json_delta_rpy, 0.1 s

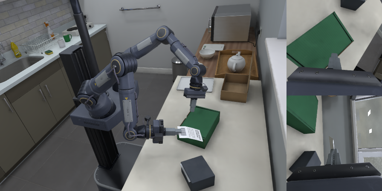R 557 -252 201, 92 36 -14, 13 4 99, 0. L 568 4 136, -8 -38 -92, -81 -51 28, 0. Base. Camera 764 -940 899, -38 74 -55, 92 37 -14

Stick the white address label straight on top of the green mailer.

{"right": {"position": {"x": -1.1, "y": 20.2, "z": 6.9}, "rotation": {"roll": -0.1, "pitch": 0.3, "yaw": -2.5}}, "left": {"position": {"x": 0.0, "y": 0.3, "z": 0.0}}}
